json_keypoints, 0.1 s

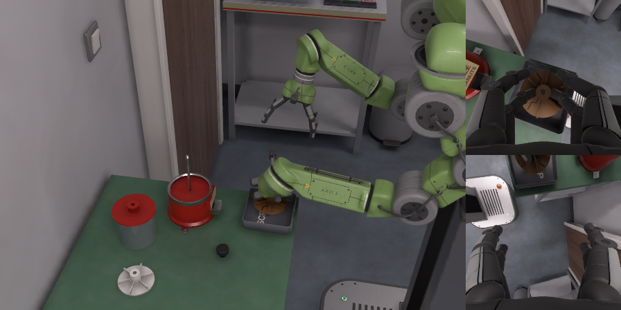R 392 -171 193, 18 14 -97, 98 -14 16, 126, tips 18 -74 147, 18 74 147, -18 74 147, -18 -74 147. L 421 12 94, 19 -60 -77, -95 -30 0, 42, tips 18 29 146, 18 -29 147, -18 -17 146, -18 18 146. Base. Camera 289 1171 1212, 15 -75 -65, -98 -19 -1
{"right": {"points": [370.7, -187.8, 310.3, 320.8, -160.6, 181.8, 463.6, -180.8, 205.1], "thumb": [18.4, -73.8, 146.7], "index": [18.4, 73.7, 146.7], "middle": [-18.4, 73.7, 146.7], "ring": [-18.4, -73.7, 146.7]}, "left": {"points": [397.9, 84.3, 186.5, 391.3, 2.6, 93.5, 450.4, 21.2, 93.6], "thumb": [18.5, 29.0, 146.4], "index": [18.4, -28.9, 146.7], "middle": [-18.4, -17.5, 145.7], "ring": [-18.4, 17.7, 145.9]}, "base": [0.0, 0.0, 0.000]}

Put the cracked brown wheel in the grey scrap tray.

{"right": {"points": [370.5, -187.8, 310.4, 320.6, -160.5, 182.0, 463.4, -180.7, 205.2]}, "left": {"points": [397.8, 83.9, 185.0, 391.0, 2.3, 92.0, 450.4, 21.0, 92.0], "thumb": [18.5, 28.2, 145.7], "index": [18.4, -29.3, 146.9], "middle": [-18.4, -3.9, 140.5], "ring": [-18.4, 3.2, 140.7]}, "base": [0.0, -0.1, 0.000]}
